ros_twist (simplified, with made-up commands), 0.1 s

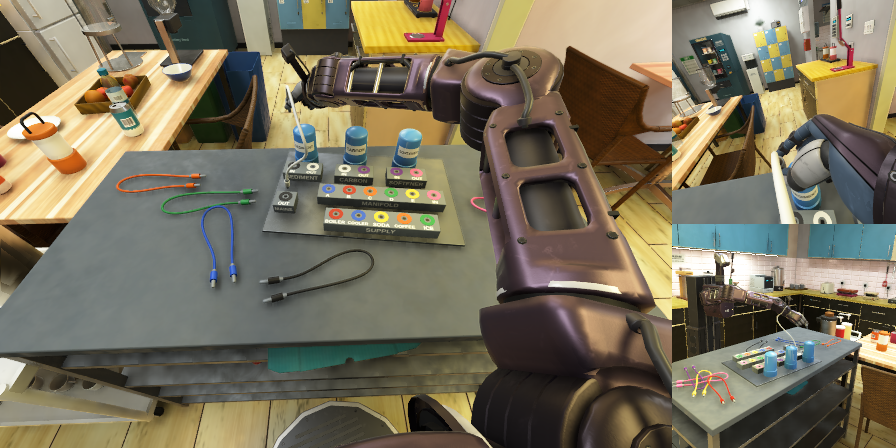R 734 -133 221, 51 60 -62, 76 -65 -1, 0, tips 8 31 104, 17 49 106, 6 38 53, -9 36 47, -18 35 42. Base. Head -20 50. Camera 124 -28 510, 61 -22 -77, -34 -94 0

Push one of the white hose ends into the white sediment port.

twist: {linear: {x: -0.038, y: -0.099, z: -0.160}, angular: {x: 0.00, y: 0.00, z: 0.00}}
gripper: {position: 0.000}
thumb: {thumb_x: 0.000, thumb_y: 0.000, thumb_z: 0.000}
index: {index_x: 0.000, index_y: 0.000, index_z: 0.000}
middle: {middle_x: 0.000, middle_y: 0.000, middle_z: 0.000}
ring: {ring_x: 0.000, ring_y: 0.000, ring_z: 0.000}
little: {little_x: 0.000, little_y: 0.000, little_z: 0.000}
cmd_vel: {linear: {x: 0.000, y: 0.000}, angular: {z: 0.00}}
head: {pan: 0.00, tilt: 0.00}
